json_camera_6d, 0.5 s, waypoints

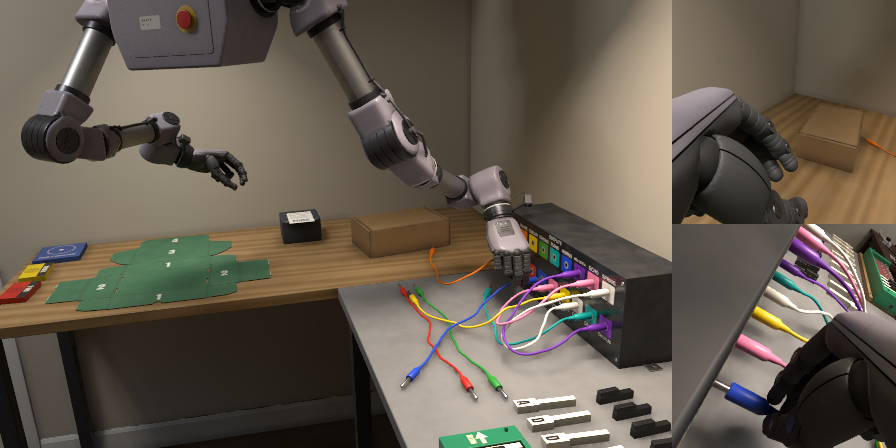R 401 123 1332, 15 95 29, 6 29 -96, 4, tips 15 34 125, 21 56 125, 5 51 127, -11 40 66, -27 37 59. L -258 -110 1591, 68 73 2, -50 47 -73, 22, tips 15 -28 124, 22 -65 125, 5 -66 125, -11 -40 66, -27 -38 59. Base. Camera 596, -6 -95 -29
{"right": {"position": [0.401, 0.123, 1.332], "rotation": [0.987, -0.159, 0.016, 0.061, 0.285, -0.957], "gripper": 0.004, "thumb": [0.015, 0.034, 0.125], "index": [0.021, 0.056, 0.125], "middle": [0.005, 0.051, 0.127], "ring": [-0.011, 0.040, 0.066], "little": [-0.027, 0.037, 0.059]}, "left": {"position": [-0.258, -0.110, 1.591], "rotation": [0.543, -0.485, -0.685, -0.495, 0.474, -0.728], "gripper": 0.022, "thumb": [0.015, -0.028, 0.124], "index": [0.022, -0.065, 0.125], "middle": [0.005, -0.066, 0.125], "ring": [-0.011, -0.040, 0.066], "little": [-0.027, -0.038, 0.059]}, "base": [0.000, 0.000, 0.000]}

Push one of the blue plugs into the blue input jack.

{"right": {"position": [0.405, 0.121, 1.333], "rotation": [0.987, -0.161, 0.024, 0.069, 0.285, -0.956], "gripper": 0.000, "thumb": [0.021, 0.078, 0.100], "index": [0.019, 0.035, 0.115], "middle": [0.005, 0.030, 0.112], "ring": [-0.011, 0.040, 0.060], "little": [-0.027, 0.037, 0.056]}, "left": {"position": [-0.258, -0.109, 1.591], "rotation": [0.540, -0.490, -0.685, -0.497, 0.471, -0.729], "gripper": 0.022, "thumb": [0.014, -0.029, 0.125], "index": [0.022, -0.065, 0.125], "middle": [0.005, -0.067, 0.125], "ring": [-0.011, -0.040, 0.066], "little": [-0.027, -0.038, 0.059]}, "base": [0.000, 0.000, 0.000]}
